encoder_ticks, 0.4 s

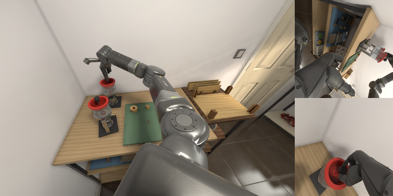R joints 81 57 -63 65 56 -74 35, 597 -516 1119, 1 1 -100, 87 -49 1, 13, tips 13 26 124, 15 64 125, 6 44 68, -9 40 61, -21 40 55. L joints -18 29 -14 115 100 -59 78, 256 47 951, -4 -91 42, -30 41 86, 96, tips 15 12 123, 21 -106 124, 4 -106 125, -13 -107 122, -28 -104 102. Torso joints 381. Base. Head -63 41. Camera 27 -76 1482, 35 -68 -65, -89 -46 0
2966,2692,1331,2786,2687,1210,2447,13,13,26,124,15,64,125,6,44,68,-9,40,61,-21,40,55,1843,2374,1894,3355,3184,1376,2934,96,15,12,123,21,-106,124,4,-106,125,-13,-107,122,-28,-104,102,381,0,0,2048,1333,2509

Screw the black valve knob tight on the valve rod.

3005,2539,1296,2646,2470,961,2919,0,19,54,115,20,38,114,6,44,64,-9,41,57,-21,41,52,1844,2373,1894,3355,3183,1377,2936,96,15,12,123,21,-106,124,4,-106,125,-13,-107,122,-28,-104,102,380,0,0,2048,1333,2509
